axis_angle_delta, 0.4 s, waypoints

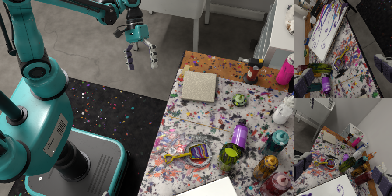R 563 -213 423, 23 90 -38, 91 -6 41, 116. L 439 274 298, 35 -71 -61, -81 10 -57, 116. Camera 733 -314 1289, -21 42 -88, 95 31 -8

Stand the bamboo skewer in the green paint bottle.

right position: 0.0 0.0 0.0; rotation: 0.78 -0.51 0.37 0.1
left position: 5.5 -1.8 -7.1; rotation: 0.74 -0.27 -0.61 30.6; gripper: 7.6
